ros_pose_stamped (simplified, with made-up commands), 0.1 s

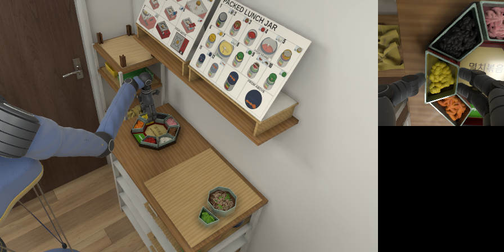R 930 -93 61, 1 1 -100, -49 -87 -1, 54, tips 0 -38 176, 15 39 178, -15 39 178. Base. Camera -258 -966 1369, 65 32 -69, 48 -88 4
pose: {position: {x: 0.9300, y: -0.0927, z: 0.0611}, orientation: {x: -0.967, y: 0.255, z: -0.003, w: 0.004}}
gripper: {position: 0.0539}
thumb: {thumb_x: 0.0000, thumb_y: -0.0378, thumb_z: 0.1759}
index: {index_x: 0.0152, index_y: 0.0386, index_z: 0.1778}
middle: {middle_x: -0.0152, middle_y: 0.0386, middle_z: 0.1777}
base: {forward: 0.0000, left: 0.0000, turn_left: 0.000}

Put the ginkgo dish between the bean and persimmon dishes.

pose: {position: {x: 0.9302, y: -0.0927, z: 0.0520}, orientation: {x: -0.966, y: 0.259, z: -0.002, w: 0.004}}
gripper: {position: 0.0384}
thumb: {thumb_x: 0.0000, thumb_y: -0.0220, thumb_z: 0.1722}
index: {index_x: 0.0152, index_y: 0.0244, index_z: 0.1748}
middle: {middle_x: -0.0152, middle_y: 0.0244, middle_z: 0.1748}
base: {forward: 0.0001, left: 0.0000, turn_left: 0.000}
